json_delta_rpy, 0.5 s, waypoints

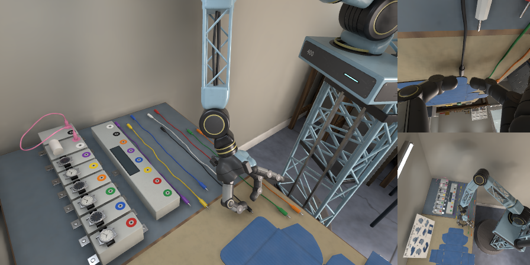R 464 289 28, -39 44 -81, -86 -48 15, 22, tips 0 -24 158, 30 125 157, 0 21 160, -30 125 157. Base. Camera 756 662 612, -22 -76 -61, -97 21 9

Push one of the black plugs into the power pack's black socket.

{"arm": {"position": {"x": -0.7, "y": 0.4, "z": -12.8}, "rotation": {"roll": 0.0, "pitch": 0.0, "yaw": -0.8}, "thumb": {"thumb_x": 0.0, "thumb_y": 0.1, "thumb_z": 0.0}, "index": {"index_x": 0.0, "index_y": 0.1, "index_z": -0.1}, "middle": {"middle_x": 0.0, "middle_y": 0.7, "middle_z": 0.3}, "ring": {"ring_x": 0.0, "ring_y": 0.5, "ring_z": 0.0}}, "base": {"forward": -0.2, "left": 0.0, "turn_left": 0.0}}
